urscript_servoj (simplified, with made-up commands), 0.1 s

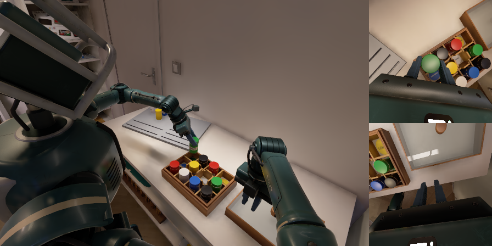R joints 102 48 -100 101 -82 87 -143, 469 -223 1012, 0 0 -100, 26 -97 0, 20. L joints 76 51 -78 117 65 -69 37, 496 143 992, 45 -26 -85, -49 -87 0, 43. Torso joints 416. Base. Camera 127 -414 1500, 42 74 -53, 88 -48 2
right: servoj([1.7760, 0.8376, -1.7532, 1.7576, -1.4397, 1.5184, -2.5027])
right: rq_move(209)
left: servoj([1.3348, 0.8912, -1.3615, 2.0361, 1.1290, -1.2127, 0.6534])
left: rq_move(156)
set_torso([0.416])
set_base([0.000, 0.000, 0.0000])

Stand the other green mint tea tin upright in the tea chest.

right: servoj([1.7724, 0.8378, -1.7551, 1.7586, -1.4430, 1.5143, -2.5020])
left: servoj([1.3030, 0.8965, -1.4030, 2.0337, 1.0714, -1.1563, 0.6696])
left: rq_move(179)
set_torso([0.419])
